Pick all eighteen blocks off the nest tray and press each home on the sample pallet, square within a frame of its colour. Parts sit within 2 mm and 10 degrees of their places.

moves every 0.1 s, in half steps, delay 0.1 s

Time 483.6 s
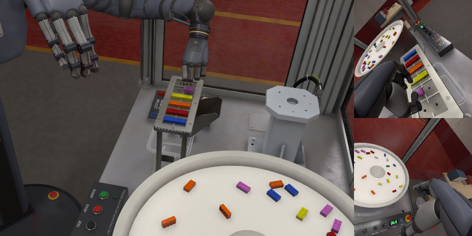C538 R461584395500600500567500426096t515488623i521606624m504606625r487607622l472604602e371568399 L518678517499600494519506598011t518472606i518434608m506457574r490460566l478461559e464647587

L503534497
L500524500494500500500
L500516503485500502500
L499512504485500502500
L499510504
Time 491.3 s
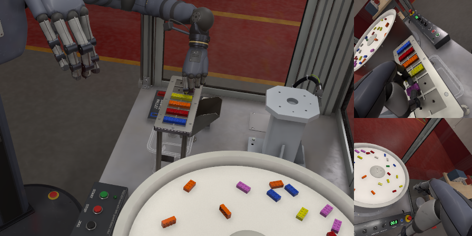C538 R461584395500600500567500426096t515488623i521606624m504606625r487607622l472604602e371568399 L519684517502600503519497598004t518466607i518441608m506455563r490457556l478458551e466641589

L493496502500500492500
hold
L497494500500500500500
L500492500500500506500
hold
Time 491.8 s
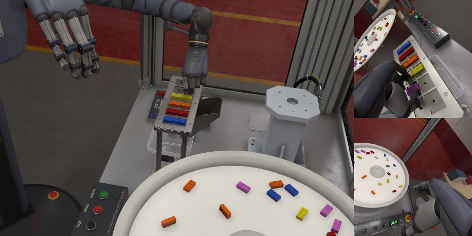C538 R461584395500600500567500426096t515488623i521606624m504606625r487607622l472604602e371568399 L519684517502600503519497598003t518466607i518441608m506455563r490457556l478458551e466640589

hold
L497498500
hold
hold
hold
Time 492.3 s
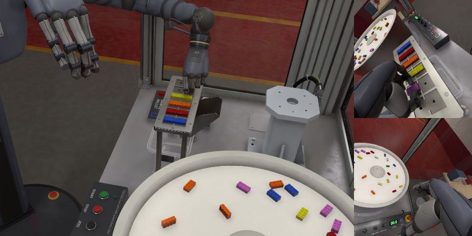C538 R461584395500600500567500426096t515488623i521606624m504606625r487607622l472604602e371568399 L519684517501600503519497598004t518466607i518441608m506455563r490457556l478458551e467640589

hold
hold
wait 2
Lt502481487i504517490
Lt500491495i501508496
Lt500501500i500499500
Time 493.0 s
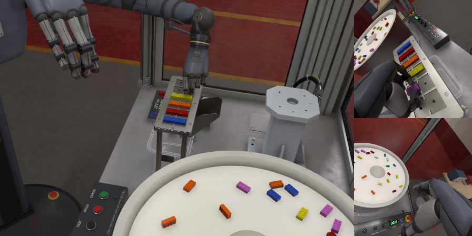C538 R461584395500600500567500426096t515488623i521606624m504606625r487607622l472604602e371568399 L519684517500600503519497598004t518466607i518441608m506455563r490457556l478458551e467640589

Lt500502500i500498500
L500500500t500504500i499496500
L500500500t500505501i499494500m500501502r500501501l500501501
Lt500503499i500496499m500501506r500501502l500500503
Lm500502507r500501505l500501503
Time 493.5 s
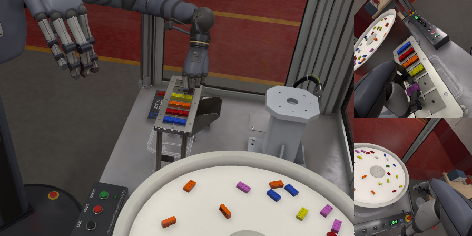C538 R461584395500600500567500426096t515488623i521606624m504606625r487607622l472604602e371568399 L519684517500600503519497598009t518470607i518437609m506455563r490457556l478459551e467640589

Lm500501507r500501504l501503504
Lm500500505r500501506l501502505
Lm500499504r500501505
L500502500r500501504l500499503
L500504500r500500502l500500502
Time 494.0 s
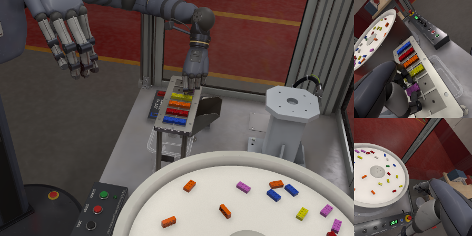C538 R461584395500600500567500426096t515488623i521606624m504606625r487607622l472604602e371568399 L519684517500600503519497598010t518471606i518435608m506457573r490459564l479461558e467640589

L500508500493500502500
L500510503483500504500r500500501
L499510504485500502500
L500510503
Li500501500
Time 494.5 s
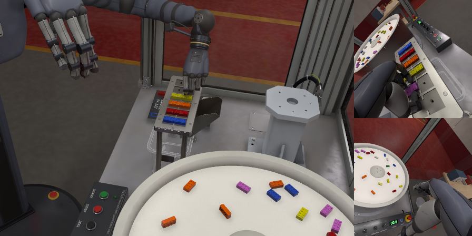C538 R461584395500600500567500426096t515488623i521606624m504606625r487607622l472604602e371568399 L519686517499600494519506598011t518471606i518434608m506456574r490460566l478461560e465644588

L499506501501500501500
Lt499500500i499502500
hold
Lt500498500i500503500
Lt500495500i501505500
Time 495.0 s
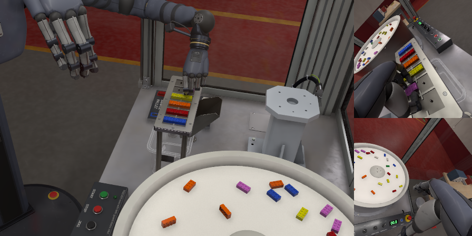C538 R460584395500600500567500426096t515488623i521606624m504606625r487607622l472604602e371568399 L519686517499600494519507598011t517471606i517434608m506456574r490460566l478461560e464644588

hold
Li501505500
Lt500503500i500504500
Lt500497498i500505498m500500499r500500499l500500499
Lt501489494i502512493m500500497r500500497l501500497
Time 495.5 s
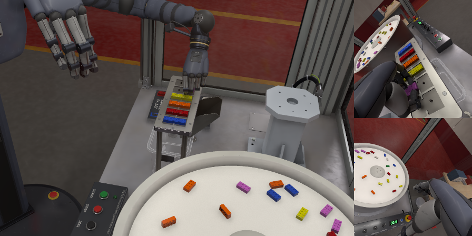C538 R460584395500600500567500426096t515488623i521606624m504606625r487607622l472604602e371568399 L519686517499600494519506598005t518468606i518440608m506456574r490460566l478461560e464644588

L501506501t502480489i504518488
Li504518488m500500497r500500497l501499497
Lt503479488i505520487m500500497r500500497l501500497
Lm500500497r500500497l501500498
Lm500500497r500500497l500500498
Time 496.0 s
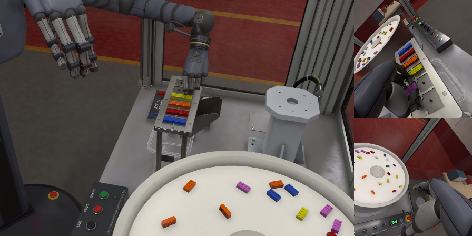C538 R460584395500600500567500426096t515488623i521606624m504606625r487607622l472604602e371568399 L519686517499600494519506598003t518466606i518440608m506456569r490460561l479461555e464644588

Lm500500497r500500497l500500498
hold
Li505521486m500500497r499499498l500499498
L500506500503500500500
L500504500506500500500
L504502498509500502500m500499498r500499499l500499499
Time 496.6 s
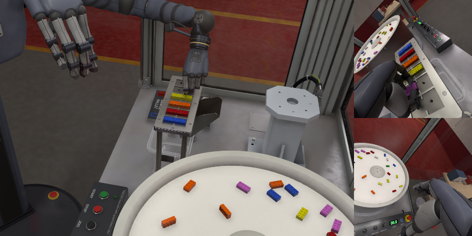C538 R460584395500600500567500426096t515488623i521606624m504606625r487607622l472604602e371568399 L519686517499600494519506598003t518466606i518440608m506456564r490459558l479460552e465644588

L507500498509500505500
L501502499507498498500
L494506500505498488500r500498499l500499499
L497502500505498494500
L504500498509500508500
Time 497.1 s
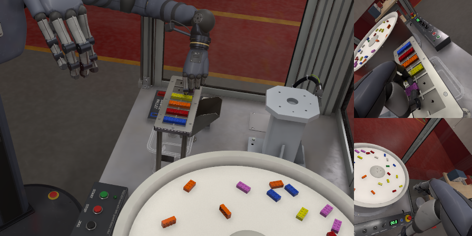C538 R461584395500600500567500426096t515488623i521606624m504606625r487607622l472604602e371568399 L519686517501600499519501598004t518467607i518441608m506455562r490458556l478459551e465642589

L501500499509500505500
L494504500504500490500
L497502500503500494500e495492509
L504500498506500508500
L501500499504500504500
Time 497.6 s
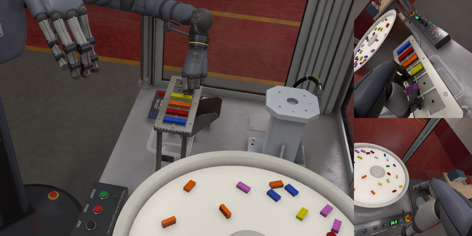C538 R461584395500600500567500426096t515488623i521606624m504606625r487607622l472604602e371568399 L519685517502600501519498598004t518467607i518441608m506455562r490457556l478458550e466641589

L493504502501498490500
L497502500501498496500
L506498500503500508500
L501500499502500504500
L494502500500500492500
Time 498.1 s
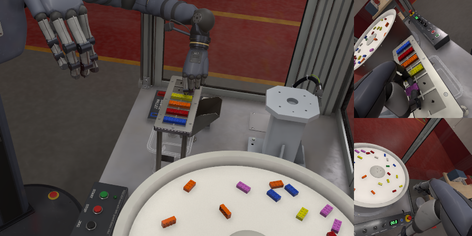C538 R461584395500600500567500426096t515488623i521606624m504606625r487607622l472604602e371568399 L519685517499600503519498598004t519467607i518441608m506455562r490457556l478458550e468639588

L497500500501500496500t501478485e496494507
L506496500503500508500e519478493
L503498500502500504500t500479486i504519486
L493502502500500492500t500484490i504516490
L497502500500500494500t500482488i504517488
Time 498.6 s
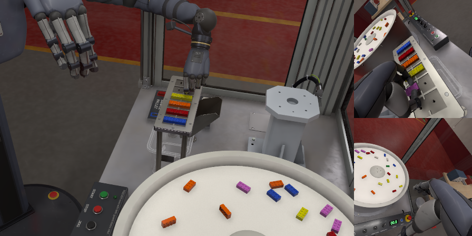C538 R460584395500600500567500426096t515488623i521606624m504606625r487607622l472604602e371568399 L519685517499600503519497598004t519467607i518441608m506455562r490457556l478458550e468637589

L507496498502500507500t500484490i504515490
L504498498502500504500
L494502500500500492500t499488493i503512492r500499499
L497502500498498496500t499486491i503514491
L508496500500500508500e517482493
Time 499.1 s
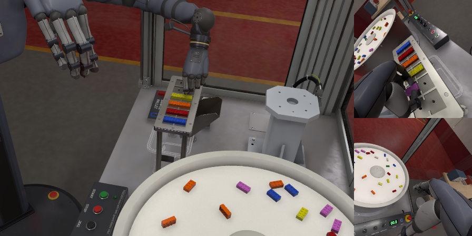C538 R461584395500600500567500426096t515488623i521606624m504606625r487607622l472604602e371568399 L519685517502600503519497598004t519467607i518441608m506455562r490457556l478458550e467638590

L504496498502500504500t500488493i500512492
L494502500500500492500i500511493
L496502502498500496500t501486492i502514491r499500500
L507496498500500508500t501488494i502512493
L504496498502500504500
